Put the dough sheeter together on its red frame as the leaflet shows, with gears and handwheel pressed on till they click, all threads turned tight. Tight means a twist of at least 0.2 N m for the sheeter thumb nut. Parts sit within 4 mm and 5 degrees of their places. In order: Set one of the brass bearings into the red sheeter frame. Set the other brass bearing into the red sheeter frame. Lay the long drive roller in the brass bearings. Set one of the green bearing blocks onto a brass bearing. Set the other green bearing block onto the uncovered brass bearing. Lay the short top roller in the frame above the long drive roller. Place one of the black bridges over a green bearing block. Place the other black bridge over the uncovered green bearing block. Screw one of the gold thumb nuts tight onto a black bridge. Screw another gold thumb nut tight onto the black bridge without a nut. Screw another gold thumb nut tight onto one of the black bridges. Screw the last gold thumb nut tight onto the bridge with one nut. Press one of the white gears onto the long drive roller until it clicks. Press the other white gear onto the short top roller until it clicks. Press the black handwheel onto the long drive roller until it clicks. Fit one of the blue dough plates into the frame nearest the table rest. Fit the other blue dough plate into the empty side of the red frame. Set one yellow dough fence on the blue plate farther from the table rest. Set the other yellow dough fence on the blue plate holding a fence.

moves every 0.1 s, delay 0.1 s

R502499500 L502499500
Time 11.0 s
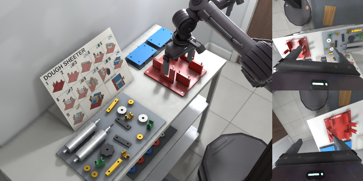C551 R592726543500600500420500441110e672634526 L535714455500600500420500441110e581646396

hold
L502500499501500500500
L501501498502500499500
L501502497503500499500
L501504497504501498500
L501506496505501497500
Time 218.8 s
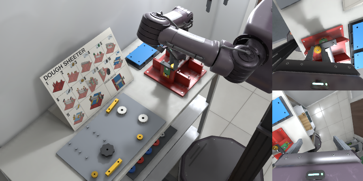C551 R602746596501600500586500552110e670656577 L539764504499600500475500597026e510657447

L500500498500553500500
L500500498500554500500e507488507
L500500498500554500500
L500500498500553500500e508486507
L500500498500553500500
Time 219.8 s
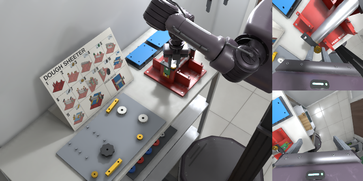C551 R602746596501600500586500551110e670656577 L539764504500600501598500480026e515647450

L500500498500553500500e500503502
L500500498500553500500e501501502
L500500498500553500500e500501501
L500500498500554500500e501501503
L500500498500554500500e500502502
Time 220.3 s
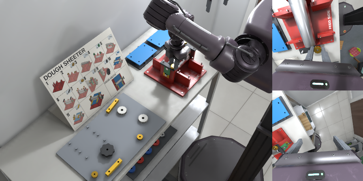C551 R602746596501600500586500552110e670656577 L539764504501600500536500407026e515647450

L500500498500553500500
L500500498500549500500
L500500498500531500500
L500500498500511500500
hold
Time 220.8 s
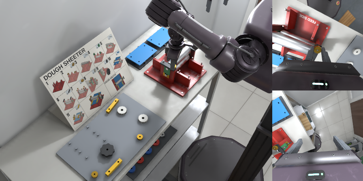C551 R602746596501600500586500552110e670656577 L539764504501600500460500408026e517644452

hold
L500500498500500500510
hold
hold
hold
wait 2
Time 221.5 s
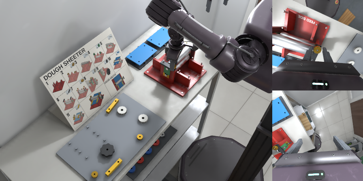C551 R602746596501600500586500552110e670656577 L539765504501600500460500409036e517644452

L500499500500488500500
L500499500500467500500
L500499499500452501500
L501500498500447500500
L500500498501446500500
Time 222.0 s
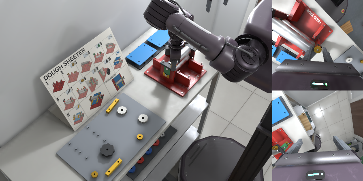C551 R602746596501600500586500551110e670656577 L539764504500600500511500401036e513650450

L500499498500447500500
L501499498500447500500
L500500499500447500500e495512497
L500500499500447500500
L500499499500447501500
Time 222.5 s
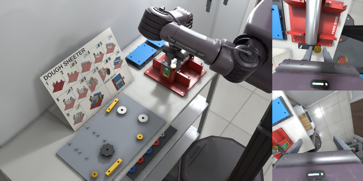C551 R602746596501600500586500552110e670656577 L539764504501600500590500457036e510657447

L500500498500447500500
L500500499500447500500
L500499498500447500500e498510499
L501499498500447500500
L501500499500447500500
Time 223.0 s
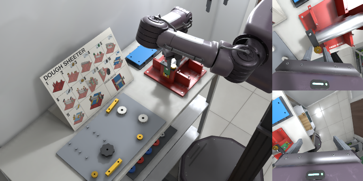C551 R602746596501600500586500551110e670656577 L538764504500600500585500553036e508663444

L500500498500447500500
L500499498500447501500e499505500
L500499499500447501500e501497503
L501500499500447500500
L501500498500446500500e500499501
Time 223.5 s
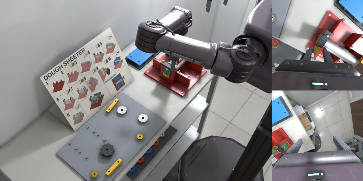C551 R602746596501600500586500552110e670656577 L539764504499600500501500600036e507667444

L500500498500446500500e500497501
L500499499500447500500
L500499499500447500500e501498502
L500500498500447500500
L500499498500447500500e500501500
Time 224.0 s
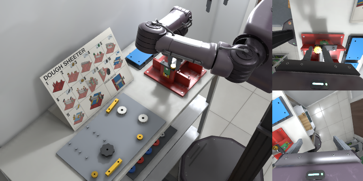C551 R602746596501600500586500551110e670657577 L539764504500600500416500554036e507667444

L500499498500447500500e501498502
L500499499500459500500
L500500499500480500500
L500500498
hold
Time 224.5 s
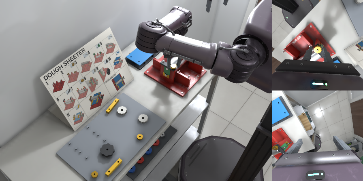C551 R602746596501600500586500552110e670656577 L539764504500600499401500489036e507667444

hold
L500499499501500500464
hold
L500500498500500500500
L501500498
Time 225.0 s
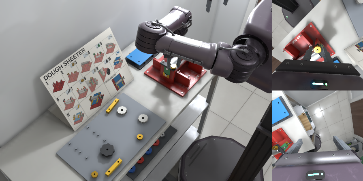C551 R602746596501600500586500552110e670656577 L539764504500600500401500489026e507667444

hold
hold
L500500498500512500500
L500500498500533500500e503491505
L500500498500547500500
L500500498500552500500
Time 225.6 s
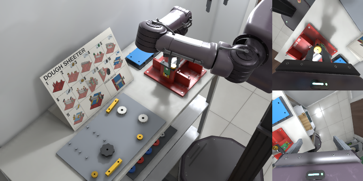C551 R602746596501600500586500552110e670656577 L539764504500600500402500521026e508664445

L500500498500553500500e504487505
L500500498500553500500
L500500498500552500500
L500500498500552500500
L500500498500553500500e506487507
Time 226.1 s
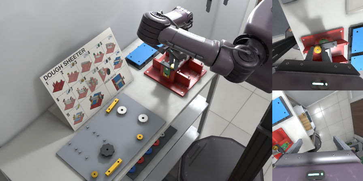C551 R602746596501600500586500552110e670656577 L539764504500600500464500593026e510658447

L500500498500553500500
L500500498500552500500
L500500499500552500500e507486506
L500500499500553500500
L500500499500553500500
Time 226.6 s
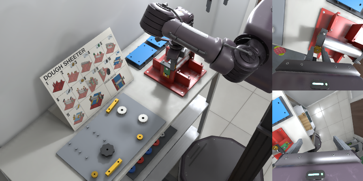C551 R602746596501600500586500552110e670656577 L539764504500600500559500581026e513650450

L500500499500552500500
L500500499500552500500e503497504
L500500499500553500500e500501501
L500500499500552500500e499502500
L500500499500552500500e500501501
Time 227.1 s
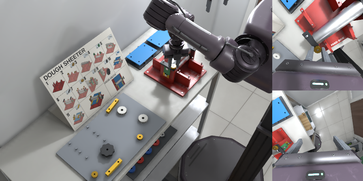C551 R602746596501600500586500552110e670656577 L539764504500600500600500495026e515648451

L500500499500553500500e500502502
L500500499500554500500e500502502
L500500498501553500500e500500500
L500500498501553499500e501500501
L500500498500555500500e501501502
